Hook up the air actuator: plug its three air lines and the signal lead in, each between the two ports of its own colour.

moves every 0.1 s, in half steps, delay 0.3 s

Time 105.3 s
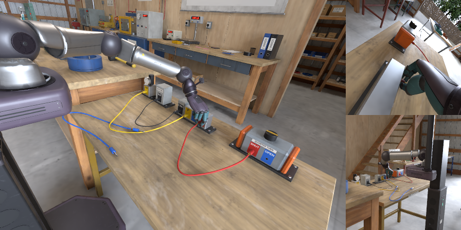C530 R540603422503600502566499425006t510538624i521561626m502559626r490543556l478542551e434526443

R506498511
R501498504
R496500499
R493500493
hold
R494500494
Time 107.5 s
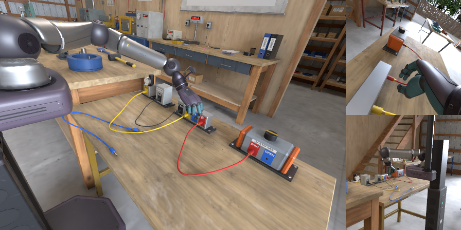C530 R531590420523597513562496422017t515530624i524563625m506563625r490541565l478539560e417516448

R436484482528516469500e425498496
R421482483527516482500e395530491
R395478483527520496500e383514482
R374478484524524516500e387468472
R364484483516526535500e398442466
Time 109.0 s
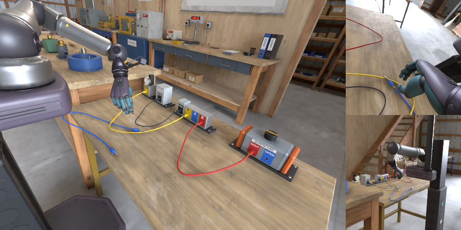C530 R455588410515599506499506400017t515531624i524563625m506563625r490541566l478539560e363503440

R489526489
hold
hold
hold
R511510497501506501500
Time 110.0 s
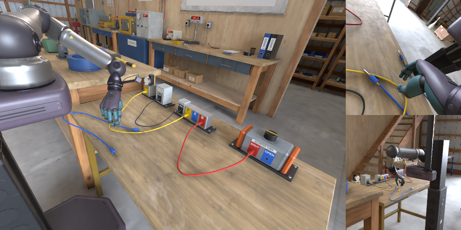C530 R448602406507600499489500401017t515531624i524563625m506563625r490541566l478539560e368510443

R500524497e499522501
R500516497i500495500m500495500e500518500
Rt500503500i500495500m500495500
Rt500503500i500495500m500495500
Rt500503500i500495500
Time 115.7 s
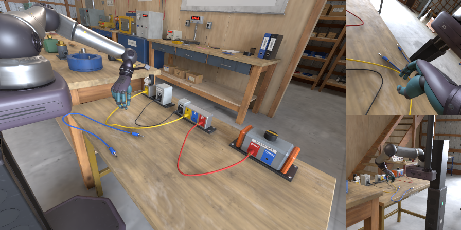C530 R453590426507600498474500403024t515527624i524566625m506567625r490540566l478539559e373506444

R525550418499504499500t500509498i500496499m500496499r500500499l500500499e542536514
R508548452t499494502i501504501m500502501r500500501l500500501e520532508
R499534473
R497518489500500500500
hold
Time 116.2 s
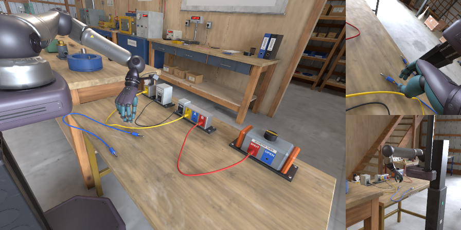C530 R462597405507600498470500405012t515535623i523562625m506563624r490540566l479539559e384511448

hold
hold
R510510493500502500500
R517522489
R516538487500502500500
R510544490
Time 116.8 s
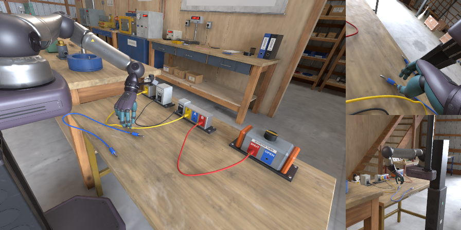C530 R462600404507600498470500405021t515529625i524565626m506565625r490540567l479539560e385512448

R503542494
R500534497t500506500i500494500m500495500
R500524497e503520500
R500516497t500506500i500494500m500495500
Rt500505500i500493500m500495500
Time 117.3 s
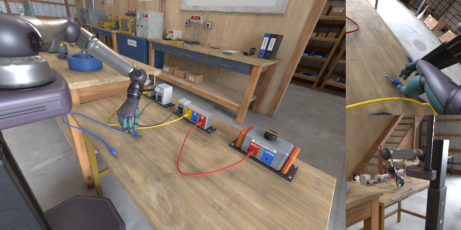C530 R464607402506600497469499405021t515529625i524565626m506565625r490540567l479539560e390517449

Rt500500499i500498499m500495500
Rt500500499i499499499m500495500
Rt501508498i499495498m500499499r500500499
R500502500t502517496i498491498m500497498r500500497l500500498
Rt502523493i498488497m499494497
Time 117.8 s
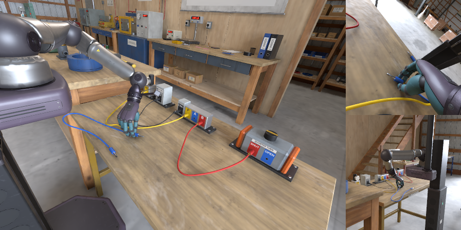C530 R464611402507600497469499405010t515533625i525559627m506558625r490540567l479539560e390519449

Rt502523492i497487496m499492496r500500497l501500497
Rt502521492r500500497
R500496497t503522492m500491496r500500497l501501497
R500484497r500500497
R503464497501498499500
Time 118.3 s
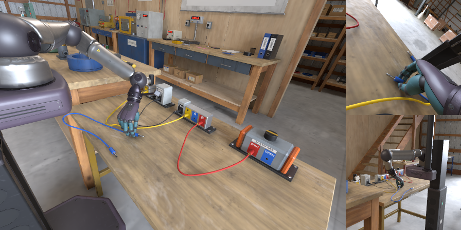C530 R464611402507600497469499405008t515535625i524559626m506558625r490540564l479539558e390519449

R507440499504494493500i498486495r500500497l500500498
R516424499508486486500e459454493
R525418500514476475500e446454486
R535424501518470465500r500501498l500501498e436460482
R544438501518466456500
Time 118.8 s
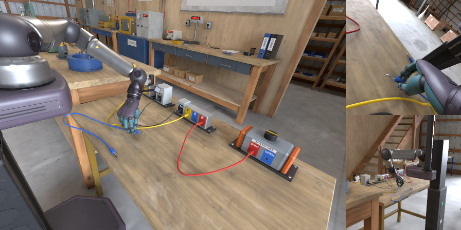C530 R465605403508600498470501405007t515535625i524558626m506557625r490540560l479540554e389516449

R552452504516464453500
R559464506510462451500r499501499l500501499
R571474511501458453500
R585484514492454460500e499530504
R596496520482452473500r500502499
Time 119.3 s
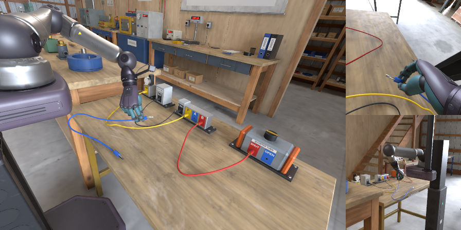C530 R476589404536592517499519402007t514535625i525558626m507558625r491541557l479541552e374507445

R603506524472452492500
R603516527466454508500
R599524528465458524500e607516520
R592530530465462533500e610514514
R588534531467464538500e615518507
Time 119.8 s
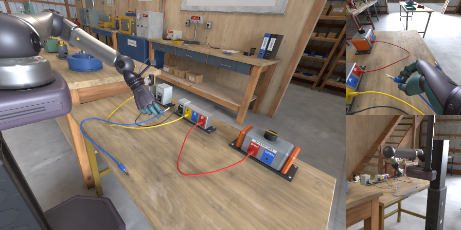C530 R494586409548584524534507406007t514535625i525558626m507557625r490543556l478542551e379511447

R582538531472468540500e609518501
R574542531476472538500e603526496
R561542530484478530500
R547538527492488517500
R533532518
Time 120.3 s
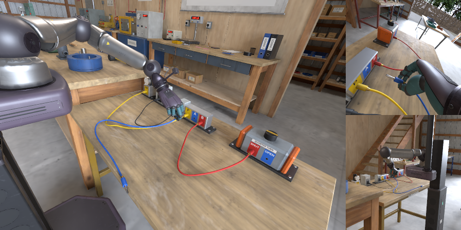C530 R514594416519598510561497421007t514535625i525558626m507557625r490543556l478542551e404515450

R520522514
R513512507
hold
R501500499500498500500
hold
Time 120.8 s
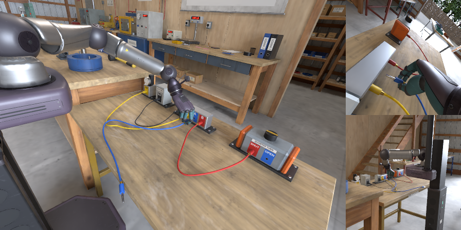C530 R524603422504600504568500427007t515535625i525558626m507557625r490543556l478542551e418521448

hold
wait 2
R503498500501502499500
R504498501501504499500
R506498503500508500500
R507496504501508501500
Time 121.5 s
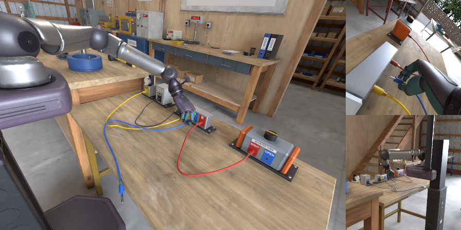C530 R525603422504600504569499428007t515535625i525558626m507557625r490543556l478542551e418521448

R507496504501506501500
R507498504
R506500503
R506500503
R506498503501502499500
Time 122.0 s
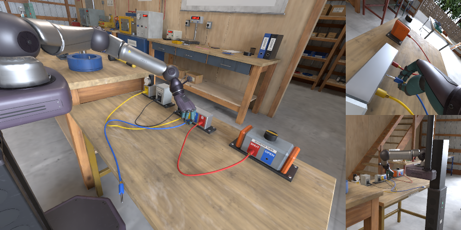C530 R526602423505600504565500424007t515535625i525558626m507557625r490543556l478542551e420522448

R503498503501504499500
R503498506500506500500
R503498506500506500500
R503500506500506500500
R503500506501506499500
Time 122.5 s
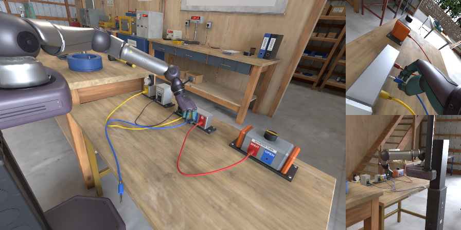C530 R527603425505600504564500423007t515535625i525558626m507557625r490543556l478542551e421523447

R504500504
R504498504
R504498501
hold
hold
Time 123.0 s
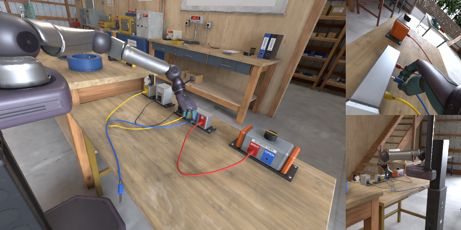C530 R528603426506600504560500420007t515535625i525558626m507557625r490543556l478542551e421524447

hold
R504498499500490500500t503526489i496485494m499489495
R506498497500482500500t505535483i495480491m499485492
R506498497500484500500t505536482i495479491
Rm498484491
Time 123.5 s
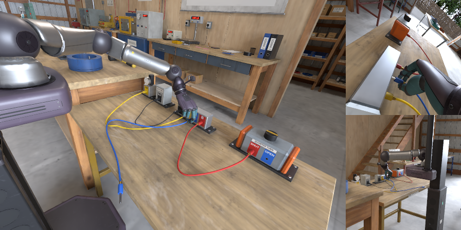C530 R528603426506600504561500420007t514535625i525558626m507557625r490543556l478542551e422525447

Rm497484492
hold
hold
hold
hold
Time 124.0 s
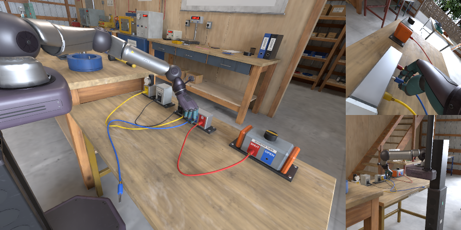C530 R529603426505600504566500425006t513536624i525558626m503557625r490543556l478542551e422523447

R499500504
R499500507
R500500508
R504498510e497510500
R507498513
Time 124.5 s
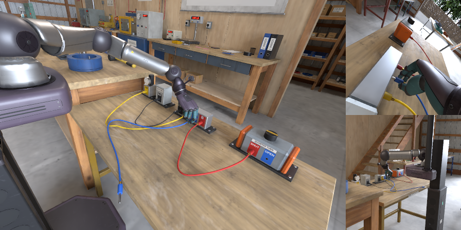C530 R529603426505600504566500425006t514536624i525558626m505557625r490543556l478542551e422523447

R510498516
R511496520
R511498520
R510498518
R510496521
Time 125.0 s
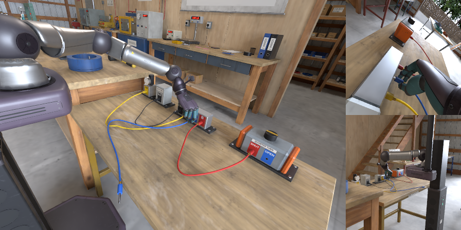C530 R530603427505600504566500425006t514536624i525559627m505557625r490543556l478542551e422525447

R513496524
R514496525
R517498528
R520498531
R520498534
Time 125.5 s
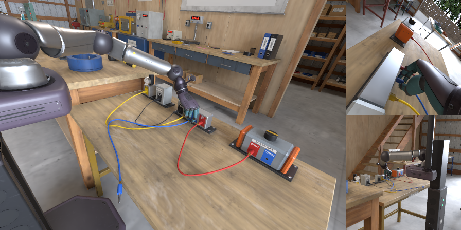C530 R530603428504600503565499424006t513536624i525558627m505557625r490543556l478542551e423525447

R516498527
R511496523
hold
R511498523
hold
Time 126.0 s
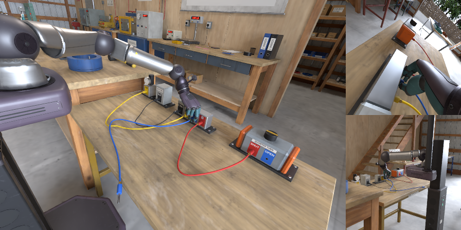C530 R532603430504600503565499424006t512537624i525559627m504557625r490543556l478542551e425526446

hold
R507498518
R504498513
R500498508
R499500504
R494500500
R493500496
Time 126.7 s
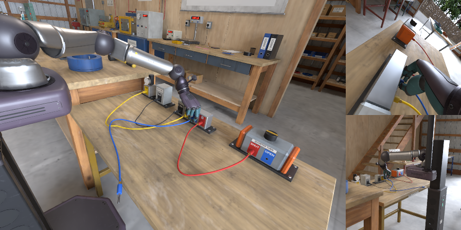C530 R532603430505600503566499424006t512537624i525559627m504557625r490543556l478542551e425526446

hold
hold
hold
Rt505532485i494480492m500486492r500500501l500500501
R497500500t503518493i496489495m500494496r500499502
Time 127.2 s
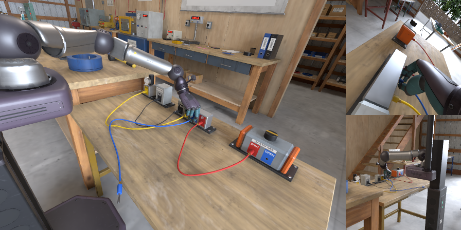C530 R532603430505600504566499425006t514536624i526559627m505557625r490543556l478542551e424525447

Rt501501499i498500498m501503499r500498505l500499504
R497496500t501494500i501503498m501506500r500498508l501498505
R496486496t501494500r500498507
R493470493501500499500t500494500i500502499m501504500l500499502
R483452480504506493500t500498500i500501500m500501500r500500502l500500502e472478508
R472440469508512486500r500500502l500500502
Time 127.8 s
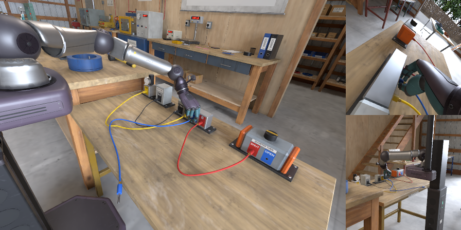C530 R531602430505600504567500425013t515534624i524562625m506561625r490541562l478540555e423524447

R460442460517522472500
R456450456527532459500i500499500l500500501
R453462453534538452500
R452468452540540452500l500499501
R448472448542542455500
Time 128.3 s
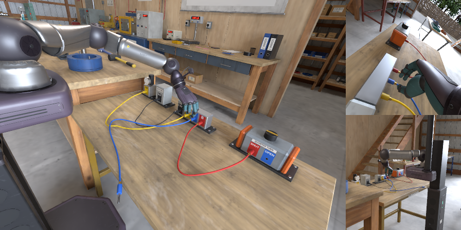C530 R527593426514599509561498421018t515530624i524564625m506563625r490540566l478540558e415519449

R445474442544544459500e425506499
R439476434545550469500e435498497
R432478426547554482500e453478496
R426480421541558501500e479456496
R425484417534558520500e506442497
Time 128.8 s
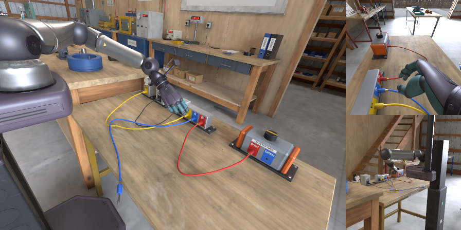C530 R517584416554580526534508406017t515530624i524563625m506563625r490540566l478539559e396518450

R425486417527558535500e531438497
R428490417521558544500e552442499
R429496418514558548500
R432500421510558549500
R434506422506558551500
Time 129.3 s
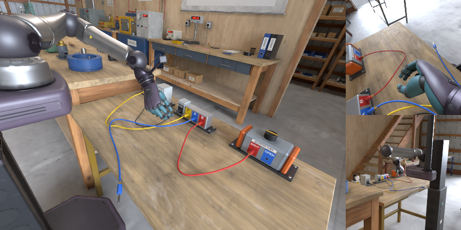C530 R501580398564574521490535407017t515530624i524563625m506563625r490540566l478539559e392508449

R434512422503558551500e603490490
R431520422501558549500e612508484
R428528419500560548500e616518480
R424542418500562545500e623532473
R422556422500560540500e620544468
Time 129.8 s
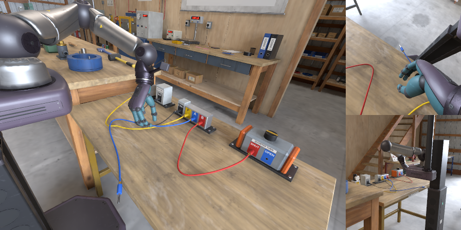C530 R485581380538592504438529427017t515530624i524563625m506563625r490540566l478539559e411500448

R431564439500546528500e593548472
R443564458500528517500e559544480
R463552477500514508500e528532492
R477536489e511522497
hold
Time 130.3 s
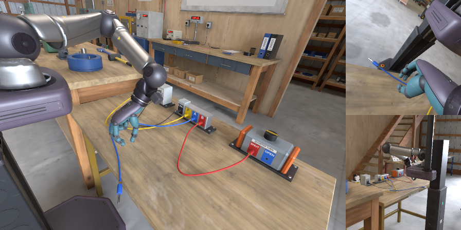C530 R467592363506600494407503464017t515530624i524563625m506563625r490540566l478539559e436508442

R497506497
hold
hold
hold
R501510487500498500500
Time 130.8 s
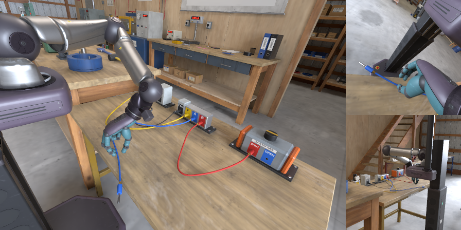C530 R461599360502600493405500470017t515530624i524563625m506563625r490540566l478539559e440513441

R501522479500496500500
R501536479
R501544487
R501544493
R499536496t500504500i500496500m500496500
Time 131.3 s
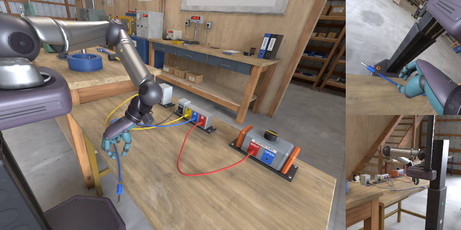C530 R461602358502600493405499468017t515530624i524563625m506563625r490540566l478539559e441514440

R499524499e500520500
R500516500t500504500i500496500m500496500
Rt500504500i500496500m500496500
Ri500496500m500496500
Rt500504500i500496500m500496500
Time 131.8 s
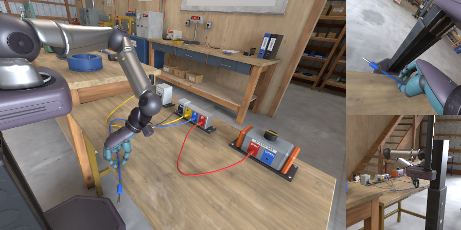C530 R462610357502600493405499468011t515534624i524559625m506560625r490540566l478539559e444519438

Rt500504500i500495500m500496500
Rt500504500i500495500m500496500
Rt500504500i500495500m500496501
Rt500506499i499494499m500496500
Rt499507500i499494499m500495500
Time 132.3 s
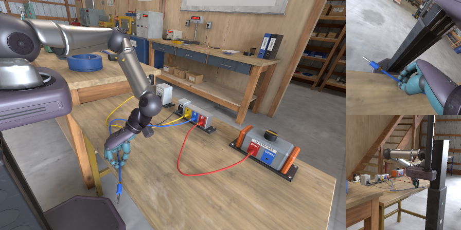C530 R462611357501600493405499468001t515538625i524554626m506554625r490540566l478539559e444520439

R503494500t499505500i499496499m500494500
R506478500499498499500t499503499i499498500
R516458501500494500500t500512496i498494498m500495497r500500499
R530438507500488500500t502529488i496488494m499489492r500500497l501500498
R551434511500480500500t505541479i494482491m498483488
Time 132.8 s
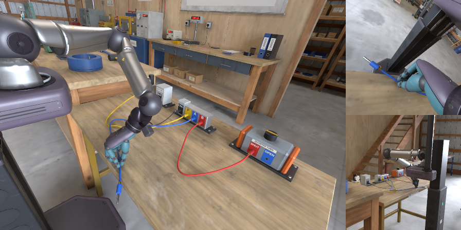C530 R462609357502600493405499468000t516538626i524549625m506551627r490540566l478539559e444519439

R571444514500472500500t506543475i493480489m497482488r500500497l501501497e489476506
R585468511500464500500m496483489r500500497l501501497e496498501
R593498506500460500500r500500497e510516496
R589526499500460500500t501505498i498498499m500499499r500500497l500500498e518534493
R575546490501464499500i498499499r500501498l500500499
